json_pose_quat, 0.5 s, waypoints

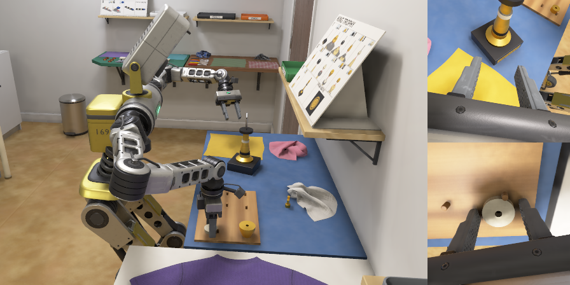R 304 -317 21, 0 0 -100, 12 -99 0, 55. L 400 274 174, 23 -73 -64, -96 -29 0, 47. Base. Camera 284 -1310 751, 2 91 -41, 100 -1 2
{"right": {"position": [0.304, -0.317, 0.021], "rotation": [0.000, 0.998, 0.060, 0.000], "gripper": 0.055}, "left": {"position": [0.400, 0.274, 0.174], "rotation": [0.250, 0.729, -0.539, 0.340], "gripper": 0.047}, "base": [0.000, 0.000, 0.000]}

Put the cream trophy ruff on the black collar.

{"right": {"position": [0.305, -0.317, 0.021], "rotation": [0.000, 0.998, 0.059, 0.000], "gripper": 0.041}}
